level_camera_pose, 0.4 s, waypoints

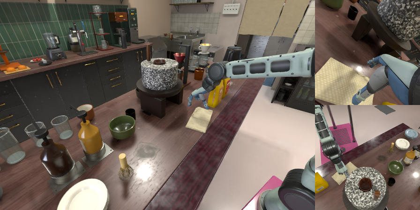R 210 423 643, 14 98 -11, -76 18 63, 81, tips 13 -10 103, 20 89 104, 5 88 106, -9 33 55, -18 33 50. Camera 1406, -1 54 84, 100 1 0
R553606411514598489424518563081t500500500i500500500m500500500r500500500l500500500

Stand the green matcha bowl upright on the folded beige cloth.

R547604406511599491423514562064t500512501i500487501m500489500r500500499
